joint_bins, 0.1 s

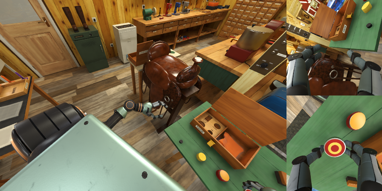R joints -21 61 113 56 -80 -9, 345 -430 92, 1 2 -100, 88 48 2, 47, tips 0 -32 145, 12 32 146, -12 32 147. L joints -14 18 113 80 -53 -40, 471 126 186, 56 -78 -29, -52 -6 -85, 67, tips 0 43 145, 12 -42 147, -12 -41 147. Torso joints 749. Base. Camera 116 46 756, 53 36 -77, 57 -82 0

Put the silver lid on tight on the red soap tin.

128 128 128 128 128 128 64 128 128 128 128 128 128 128 128 128 128 128 128 128 128 128 136 128 128 128 128 128 128 128 128 128 128 127 135 135
